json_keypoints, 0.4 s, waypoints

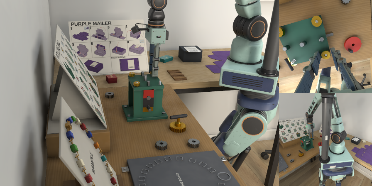R 357 259 174, 1 0 -100, 61 -79 1, 34. Base. Camera -116 1446 633, 37 -83 -41, -91 -42 3
{"arm": {"points": [356.4, 259.0, 294.1, 340.7, 280.2, 173.9, 373.9, 237.3, 174.2]}, "base": [0.0, 0.0, 0.000]}

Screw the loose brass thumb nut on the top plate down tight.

{"arm": {"points": [356.4, 258.2, 293.9, 330.1, 259.6, 173.7, 384.3, 258.1, 174.1]}, "base": [-1.2, -0.2, 0.000]}
